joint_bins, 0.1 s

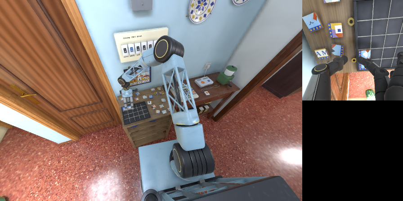R joints 2 54 37 97 -42 43 -125, 699 294 72, 0 4 -100, -100 -1 0, 28, tips 0 -27 176, 30 124 157, 0 25 178, -30 124 157. Torso joints 548. Camera 14 189 893, 61 -12 -78, -19 -98 0

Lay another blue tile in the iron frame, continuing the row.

126 132 125 119 130 132 131 47 128 128 128 128 128 128 128 128 128 128 128 128 128
